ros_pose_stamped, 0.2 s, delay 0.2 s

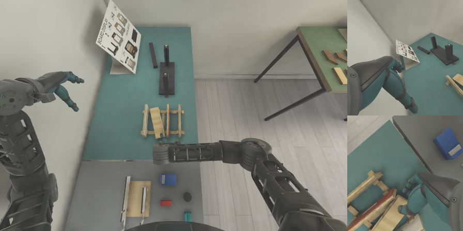R 370 63 48, 80 22 -55, -54 -14 -83, 38, tips 15 20 124, 21 73 125, 4 73 126, -12 74 122. L 471 358 369, 6 -5 -100, -99 -9 -5, 96, tips 15 12 123, 21 -106 124, 4 -106 125, -13 -107 122. Base. Camera 216 0 790, 37 0 -93, 0 -100 0
right_pose: {position: {x: 0.3705, y: 0.0630, z: 0.0476}, orientation: {x: -0.698, y: 0.538, z: -0.287, w: 0.376}}
right_gripper: {position: 0.0381}
right_thumb: {thumb_x: 0.0152, thumb_y: 0.0201, thumb_z: 0.1242}
right_index: {index_x: 0.0213, index_y: 0.0730, index_z: 0.1253}
right_middle: {middle_x: 0.0040, middle_y: 0.0734, middle_z: 0.1256}
right_ring: {ring_x: -0.0124, ring_y: 0.0739, ring_z: 0.1218}
left_pose: {position: {x: 0.4713, y: 0.3575, z: 0.3695}, orientation: {x: -0.738, y: 0.674, z: -0.038, w: 0.001}}
left_gripper: {position: 0.0960}
left_thumb: {thumb_x: 0.0150, thumb_y: 0.0120, thumb_z: 0.1231}
left_index: {index_x: 0.0211, index_y: -0.1057, index_z: 0.1242}
left_middle: {middle_x: 0.0040, middle_y: -0.1062, middle_z: 0.1253}
left_ring: {ring_x: -0.0126, ring_y: -0.1069, ring_z: 0.1215}
base: {forward: 0.0000, left: 0.0000, turn_left: 0.000}

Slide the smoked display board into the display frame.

right_pose: {position: {x: 0.3891, y: 0.0696, z: 0.0356}, orientation: {x: -0.698, y: 0.538, z: -0.287, w: 0.376}}
right_thumb: {thumb_x: 0.0154, thumb_y: 0.0203, thumb_z: 0.1242}
right_index: {index_x: 0.0205, index_y: 0.0733, index_z: 0.1253}
right_middle: {middle_x: 0.0040, middle_y: 0.0735, middle_z: 0.1256}
right_ring: {ring_x: -0.0127, ring_y: 0.0737, ring_z: 0.1220}
left_pose: {position: {x: 0.4713, y: 0.3577, z: 0.3696}, orientation: {x: -0.738, y: 0.674, z: -0.038, w: 0.001}}
